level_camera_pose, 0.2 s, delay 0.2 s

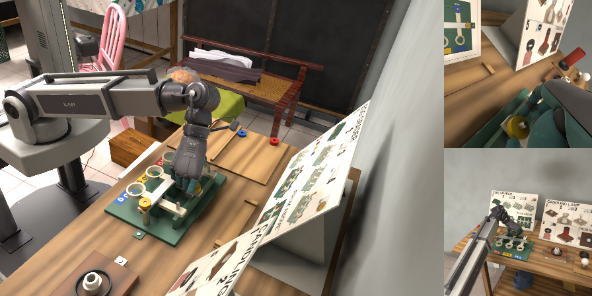R -15 603 600, 2 100 3, -21 3 -98, 15, tips 17 23 104, 18 71 105, 6 35 81, -8 30 72, -18 31 65. Base. Camera 658, 6 61 79, 100 -9 0
R496651400502600503479503402015t500500500i500500500m500500500r500500500l500500500 B500500500

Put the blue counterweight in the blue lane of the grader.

R496647400501600503480503402018t499498500i499502500m500501505r499502505l500500504
